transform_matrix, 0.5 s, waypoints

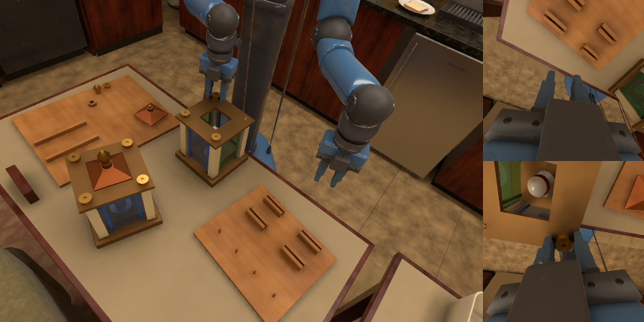R 333 11 194, 1 0 -100, 5 -100 0, 34. L 502 379 220, 0 0 -100, 1 -100 0, 28. Base. Camera 992 280 765, -62 -14 -77, -37 92 13
right matrix: 0.999 0.052 0.006 0.333 0.052 -0.999 -0.004 0.011 0.006 0.004 -1.000 0.194; gripper: 0.034
left matrix: 1.000 0.008 0.002 0.502 0.008 -1.000 -0.001 0.379 0.002 0.001 -1.000 0.220; gripper: 0.028
base: 0.000 0.000 0.000

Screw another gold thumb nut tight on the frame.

right matrix: 0.375 0.927 0.006 0.333 0.927 -0.375 0.000 0.012 0.002 0.006 -1.000 0.195
left matrix: 1.000 0.010 0.007 0.502 0.010 -1.000 -0.001 0.379 0.007 0.001 -1.000 0.220
